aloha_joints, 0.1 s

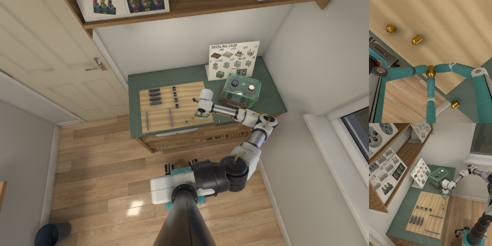R joints 54 53 -75 118 64 -87 138, 482 -225 81, 0 0 -100, 25 -97 0, 13, tips 0 -12 197, 11 7 197, -11 8 197. Torso joints 502. Base. Camera 31 -18 1161, 36 -6 -93, -17 -99 0
[0.937, 0.927, -1.308, 2.058, 1.117, -1.519, 2.414, 0.07, 0.000, -0.012, 0.197, 0.011, 0.007, 0.197, -0.011, 0.008, 0.197, 0.502, 0.000, 0.000, 0.000]

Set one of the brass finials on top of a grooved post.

[0.988, 0.961, -1.265, 2.021, 1.192, -1.552, 2.335, 0.00, 0.000, 0.001, 0.193, 0.000, 0.000, 0.192, 0.001, -0.001, 0.192, 0.502, 0.000, 0.000, 0.000]
